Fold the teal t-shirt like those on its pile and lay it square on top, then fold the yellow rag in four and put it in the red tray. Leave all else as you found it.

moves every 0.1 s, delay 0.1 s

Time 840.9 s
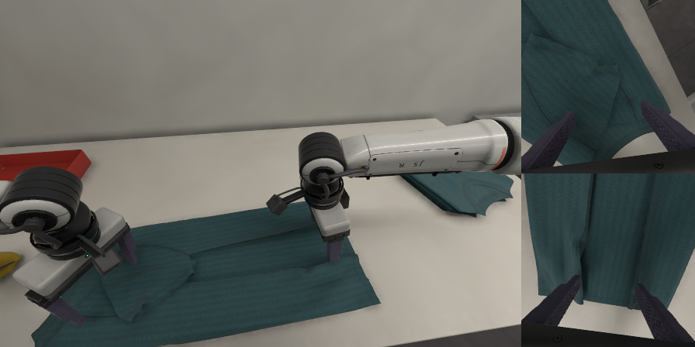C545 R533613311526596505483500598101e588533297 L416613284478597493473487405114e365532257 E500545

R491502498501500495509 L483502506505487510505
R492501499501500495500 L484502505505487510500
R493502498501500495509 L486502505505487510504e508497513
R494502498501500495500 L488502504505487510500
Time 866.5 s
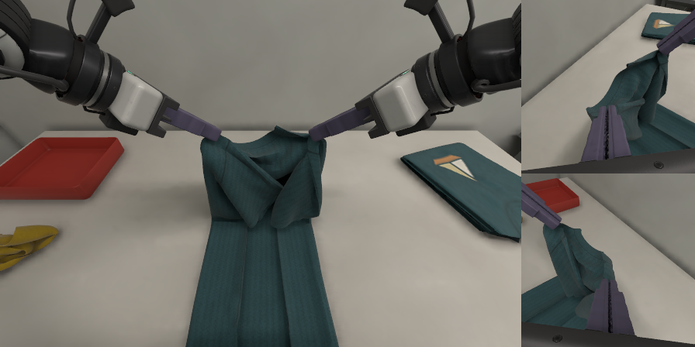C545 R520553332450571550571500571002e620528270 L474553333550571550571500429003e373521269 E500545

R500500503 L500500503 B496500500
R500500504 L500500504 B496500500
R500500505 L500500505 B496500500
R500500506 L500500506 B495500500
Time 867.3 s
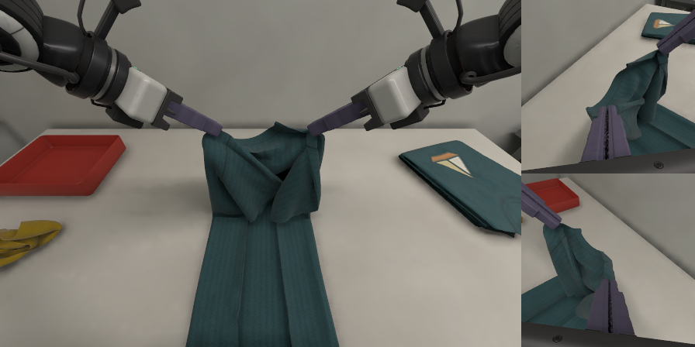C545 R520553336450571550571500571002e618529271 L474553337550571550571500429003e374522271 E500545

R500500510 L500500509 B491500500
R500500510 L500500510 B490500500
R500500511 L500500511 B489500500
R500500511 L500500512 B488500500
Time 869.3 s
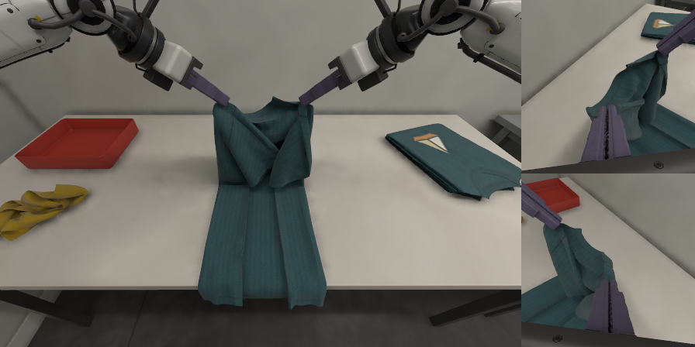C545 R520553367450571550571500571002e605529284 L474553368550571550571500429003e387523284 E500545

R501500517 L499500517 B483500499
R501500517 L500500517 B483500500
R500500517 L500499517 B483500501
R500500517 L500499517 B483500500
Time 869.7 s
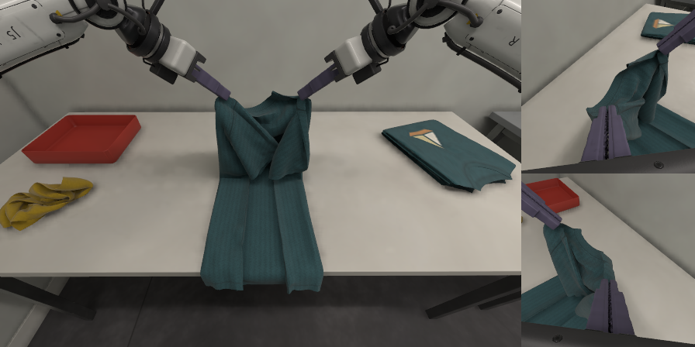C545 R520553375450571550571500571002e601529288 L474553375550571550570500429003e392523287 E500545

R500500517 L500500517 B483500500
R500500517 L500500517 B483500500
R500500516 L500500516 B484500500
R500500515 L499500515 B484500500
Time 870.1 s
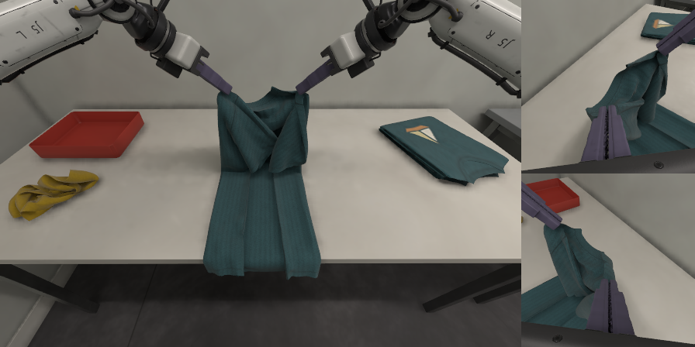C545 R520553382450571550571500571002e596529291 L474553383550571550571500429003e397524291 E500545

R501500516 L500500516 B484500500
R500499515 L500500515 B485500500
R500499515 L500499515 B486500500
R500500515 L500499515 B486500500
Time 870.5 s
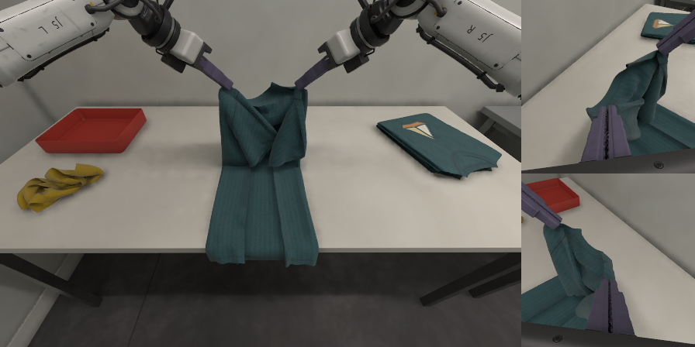C545 R520553389450571550571500571002e590528294 L474553390550571550571500429003e402524294 E500545

R500500514 L500500514 B486500500
R500499513 L500500513 B486500500
R500499512 L500500513 B487500500
R500500512 L500500512 B488500500
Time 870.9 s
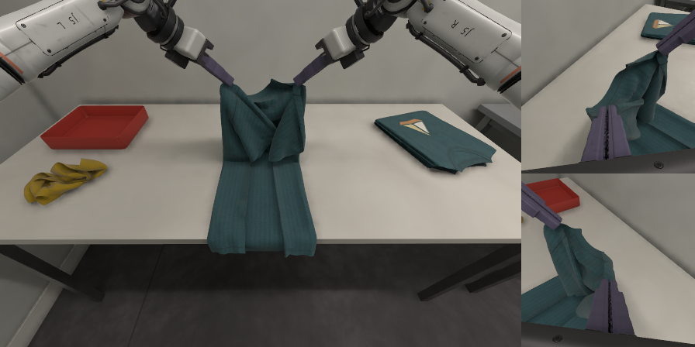C545 R520553395450571550571500571002e585528297 L474553396550571550571500429003e409524297 E500545

R501500512 L500500511 B489500500
R500500511 L500500511 B489500500
R500499510 L500499510 B490500500
R500499509 L499499510 B490500500
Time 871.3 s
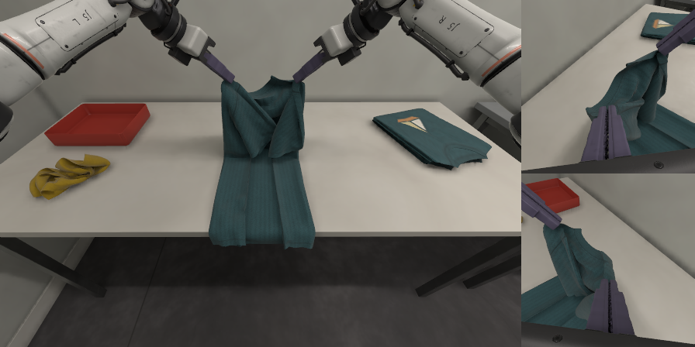C545 R520553400450571550571500571002e579526299 L474553400550571550571500429003e415524299 E500545

R500500509 L500500509 B491500500
R500501508 L500500508 B492500500
R500500507 L500500507 B493500500
R500500507 L500500507 B494500500
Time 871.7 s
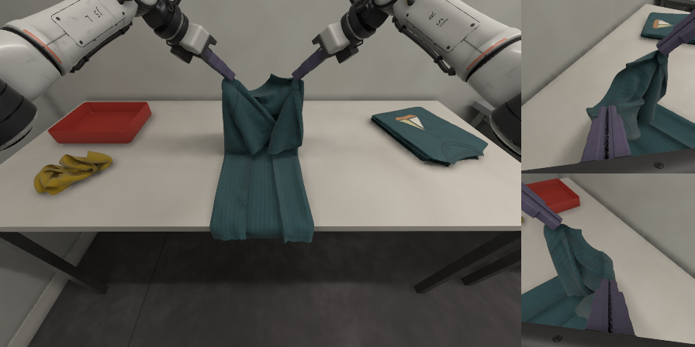C545 R520553403450571550571500571002e574525300 L474553404550571550571500429003e421523300 E500545

R500500506 L500499506 B494500500
R500500505 L500499505 B495500500
R501499503 L500500503 B496500500
R500499503 L500500503 B497500500
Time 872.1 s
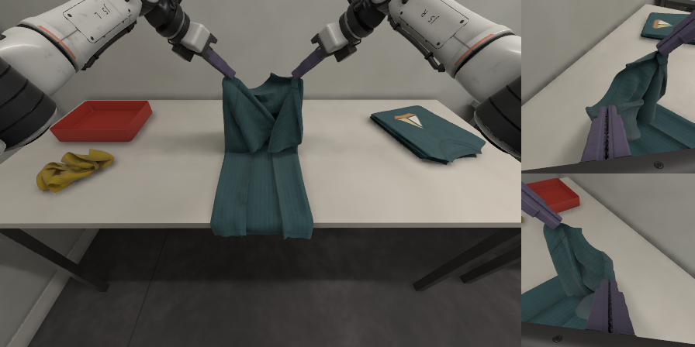C545 R520553406450571550571500571002e570524301 L474553407550571550571500429003e425522301 E500545

hold
R500500501 L500500501 B499500500
R500500501 L499500501
hold
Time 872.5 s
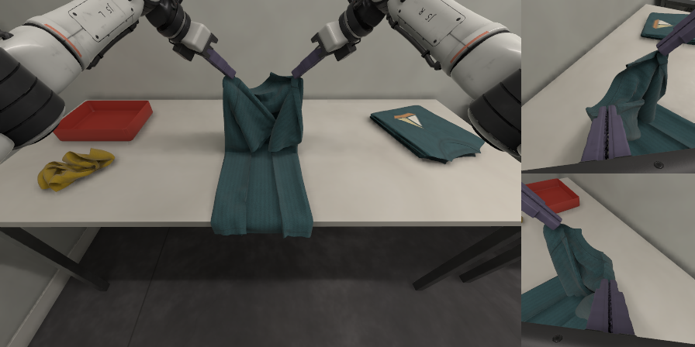C545 R520553407450571550571500571002e568524301 L474553407550571550571500429003e427522301 E500545

hold
hold
hold
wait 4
R501501498503500500500 L498501498503500500500
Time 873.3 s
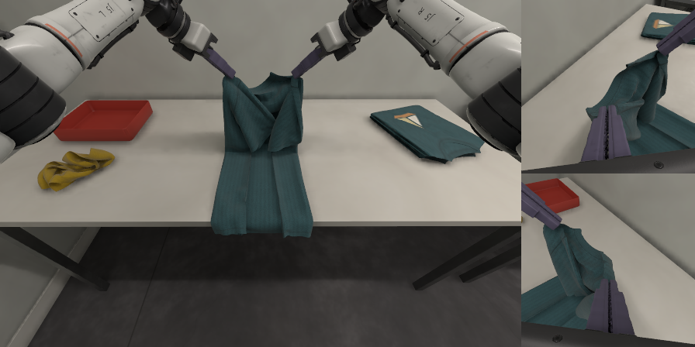C545 R520553407450571550571500571002e568524302 L474553407550571550571500429003e427522301 E500545

R500504492506500500500 L498504492506500500500
R500508483507500500500 L497509483507500500500
R500512476506500500500 L498512476506500500500
R500515470506499501500 L497515470506500499500
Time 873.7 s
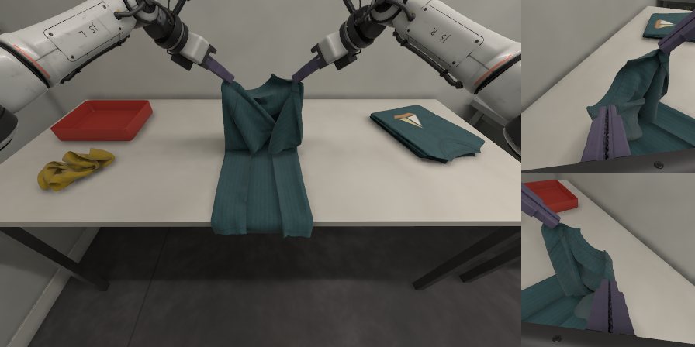C545 R520556400451566557571493570002e586531297 L473556401549566557571507430003e406527297 E500545

R499518465507499501500 L497518465506501499500
R499520462507499500500 L497520462507501500500
R498521461506499500500 L498521461507501500500
R498522464506499500500 L499522463506501500500
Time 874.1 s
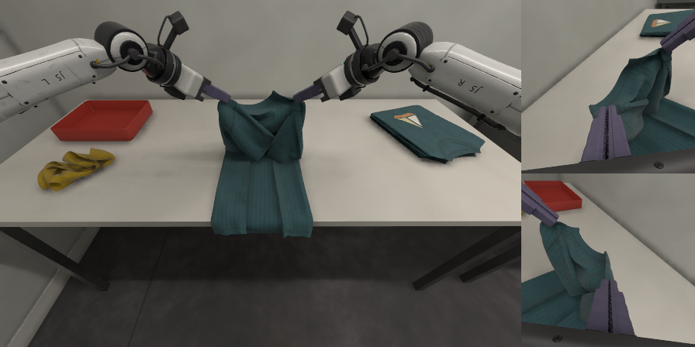C545 R520564384451559564571486569002e604537287 L471565385549559564572515432003e388532286 E500545

R499522467506499500500 L499521466506501500500
R499521470508499500500 L499521470508501500500
R499521472510500500500 L499522472510500500500
R500522473511500500500 L500522473511500500500
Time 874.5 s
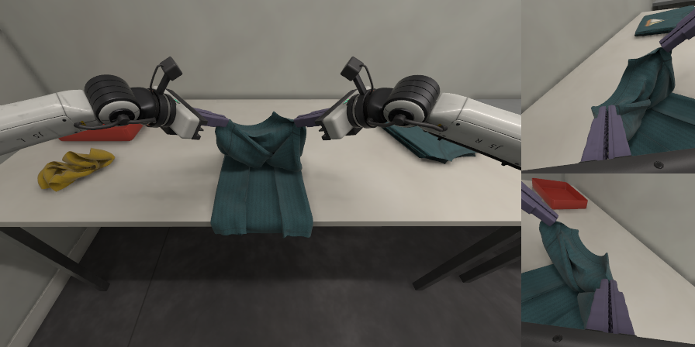C545 R520574371451551571571477566002e613545278 L471574371549551571571523434003e378539277 E500545

R500522474511499500500 L500522474511501500500
R500521477510499500500 L500520477510501500500
R500519480509500500500 L500518481509500500500
R500516483508500500500 L501517483508500500500e497534482
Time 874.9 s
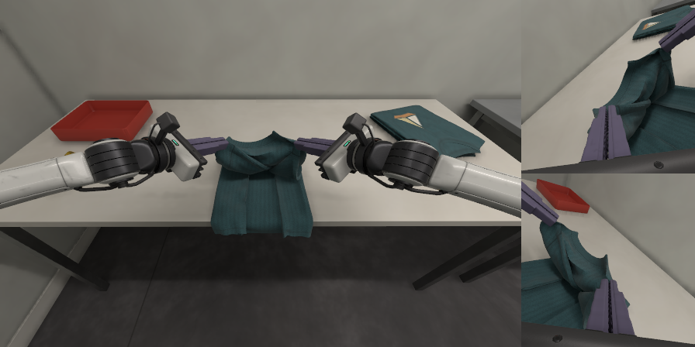C545 R520583360450540577571467563002e618555268 L471583361550540577571532437003e374551269 E500545

R498513486507499500500e499534480 L502513486507501500500e502547478
R499510489505500500500e493546476 L500510489506500500500e507554474
R500510491505501500500e488551473 L500509491505500500500e512553472
R501509491505500500500e484549470 L499509491505499500500e515550470
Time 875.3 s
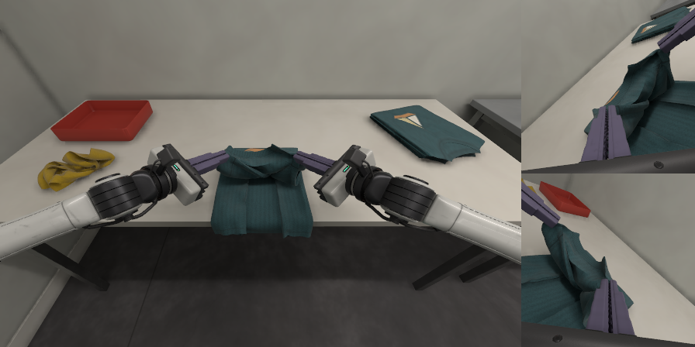C545 R520588355449533580570462560002e615573258 L471588356551533580570538440003e376572259 E500545

R502510491504500500500e481546468 L498510492505499500500e518546469
R501512489506501500500e474548461 L499512489506499500500e525549461
R501516485508501500500e466551450 L499516484508499500500e533552450
R502519481509501500500e463545443 L498518481509499500500e537546443
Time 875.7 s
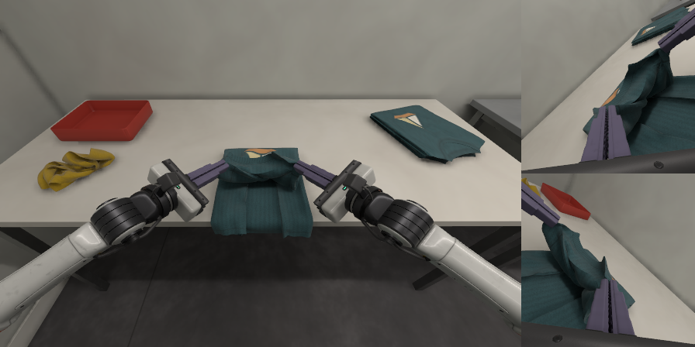C545 R520593350449526582570457557002e605593241 L471593350551526582570543444003e386592242 E500545

R502521478511501500500e464533440 L498521478511499500500e536535441
R501523476513501499500e470521442 L499523476512499500500e530522442
R500525473513501499500e478510448 L500525474513500500500e522511448
R500525473512500500500e485502457 L500524473513500500500e515503457
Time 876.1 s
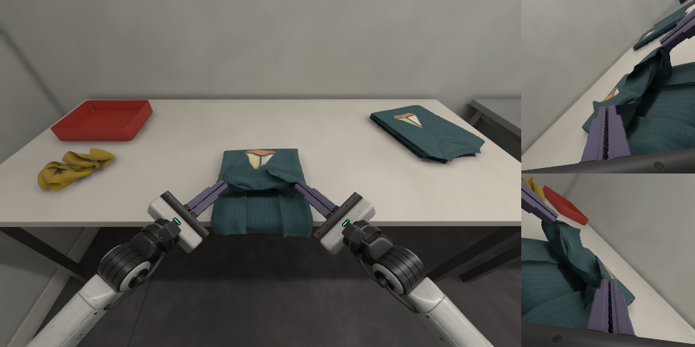C545 R521603339450511586571448548002e593603217 L470603340550511586571552452003e398603218 E500545

R500522475513500500500 L500523475513500500500
R500518479513500500500 L500519479513500500500
R499512484513500500500e503497493 L501513484512500500500e499498491
R500507490511500500500e506498502 L501507489511500500500e496498500
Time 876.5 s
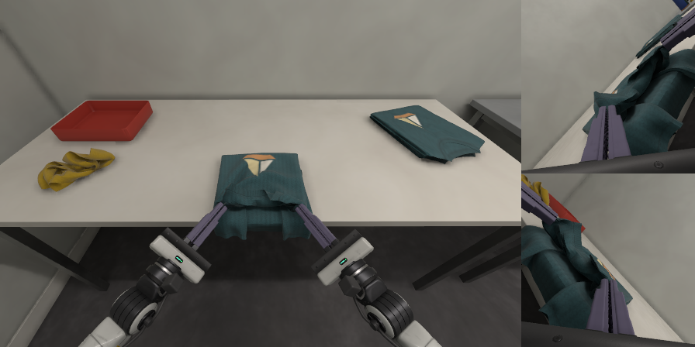C545 R521611330450494586571440537002e591602207 L470611330550494586571560463003e400602208 E500545

R500503496506500500500e504499503 L499503496507500500500
R500500499e501500502
hold
R500500500
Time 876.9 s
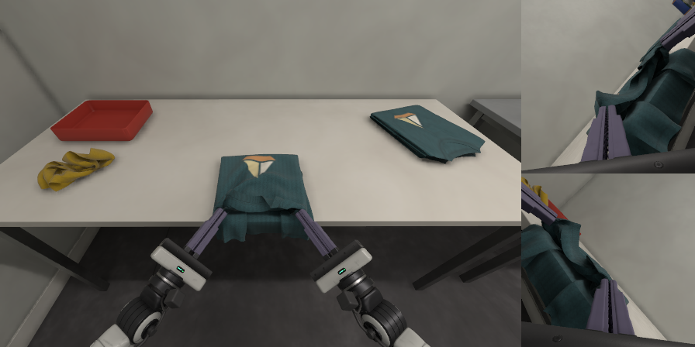C545 R521612329450489586571438533002e592601208 L470612329550489586571562467003e399602208 E500545

hold
hold
hold
hold
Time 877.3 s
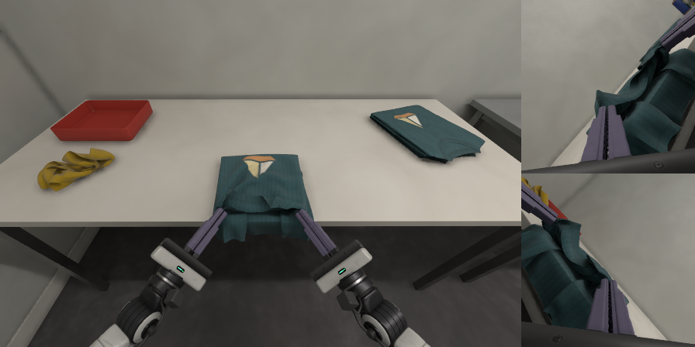C545 R521612329450489586571438533002e592601208 L470612329550489586571562467003e399602208 E500545

hold
hold
hold
hold
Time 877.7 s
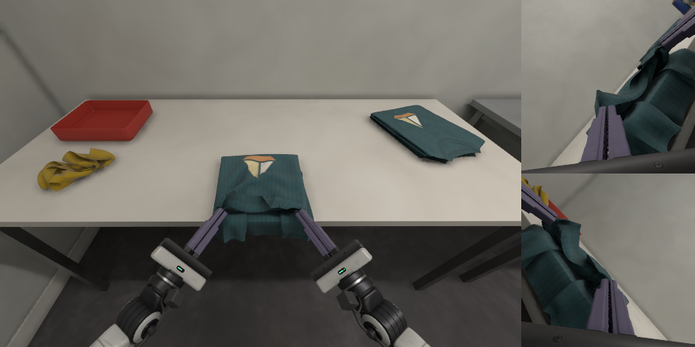C545 R521612329450489586571438534002e592601208 L470612329550489586571562467003e399602208 E500545

hold
hold
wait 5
R500504499503500500500 L500504499502500500500
R500508498504500500500 L500508498504500500500
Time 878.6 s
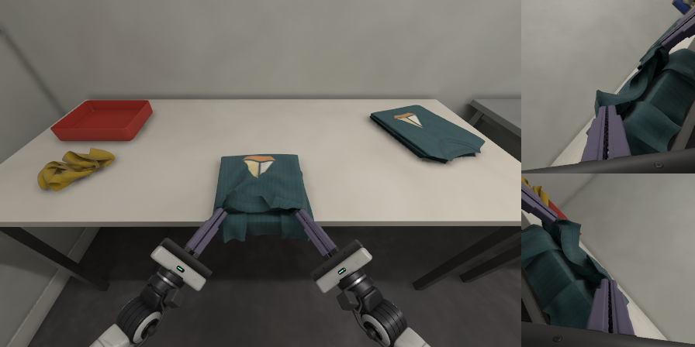C545 R521612328450488586571437533002e592601208 L470613329550488586571563467003e399602209 E500545

R501509497505500500500e503499506 L499509497505500500500e498500505
R502508497504500500511e505499507 L499508497504500500510e497499506
R502506498e504499505 L499505498e496499504
R500502499501500500500e503499503 L499502498501500500500e497499503
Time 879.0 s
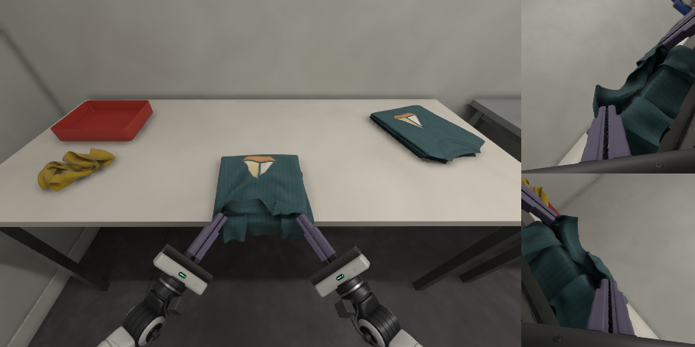C545 R522616327450483585571436529002e594601211 L470616328550483585571564471003e398602211 E500545

R500500499 L499500499e498499501
hold
hold
R500500500500500500513 L500500500500500500513
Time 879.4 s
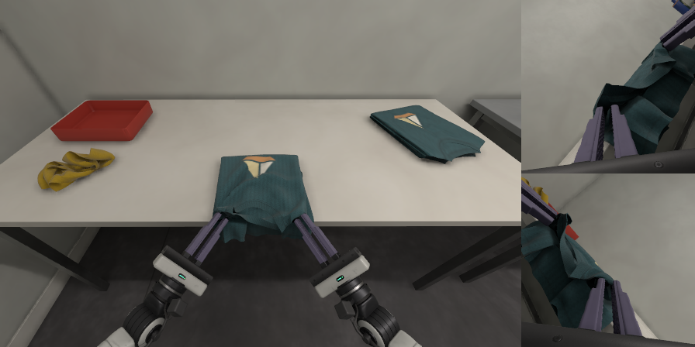C545 R522616327450483585571436529013e594601211 L470616328550483585571564471013e398601211 E500545

hold
R501500498e504498501 L499500499e496498501
R503500495e508495500 L497500495e493495499
R505500491500500500503e510493497 L495500491500500500503e491493496
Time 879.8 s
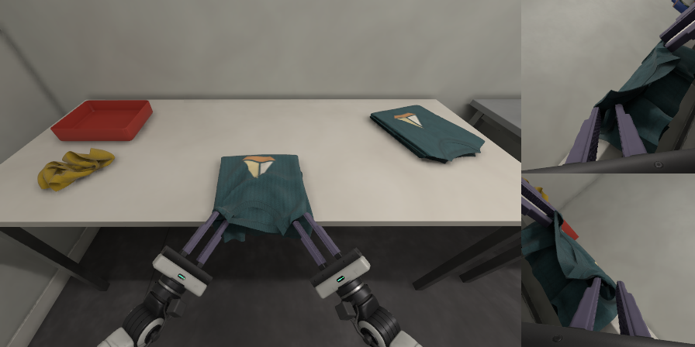C545 R522616326450483585571436529026e596600211 L469616327550483585571564471026e396600211 E500545

R507500487e513491495 L493500486e487491494
R509499485e515489494 L491499484e485489494
R508499486e513489495 L492499487e487490495
R506499490499500500503e510491496 L494498491499500500503e490491496
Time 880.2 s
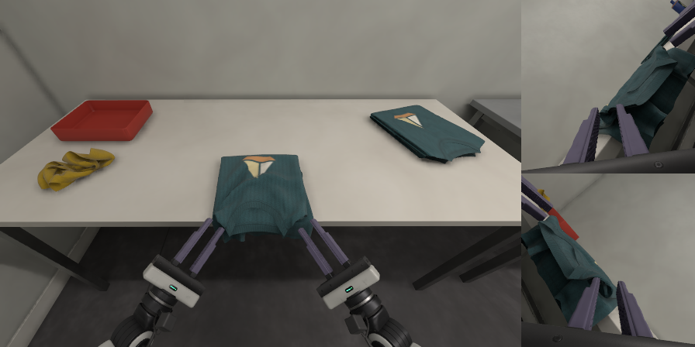C545 R526616320450483585571436529029e602596209 L466616321550483585571564471029e391596209 E500545

R503496496494500500500 L497496496494500500500e493492492
R501492500489500500500 L499493500489500500500e497494486
R499486502487500500500 L501486502487500500500e504497480
R498480503486500500504 L502480502486500500504e514501475
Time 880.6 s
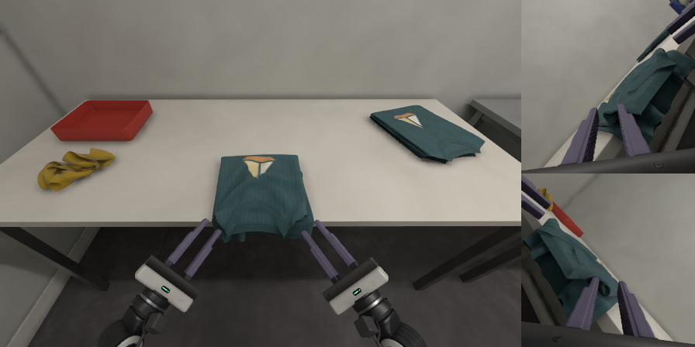C545 R526612320450495586571440538032e603593203 L465612320550495586571560462032e390594203 E500545

R498475503486500500500 L502475502486500500500e529508471
R498473503486500500500 L502473501486500500500e545516473
R499475502486500500500 L502475501486500500500
R499479502486500500504 L500480502486500501504
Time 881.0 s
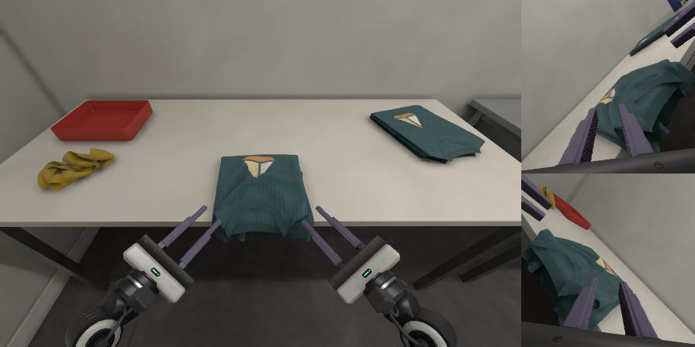C545 R526601321450514585571450550036e583600192 L466601321550514586571550450036e407599193 E500545

R499486502486500500500 L500485501486500501500
R500493501486500500500 L500492500486500500500
R500497500491500500500 L500497499491500500500
hold
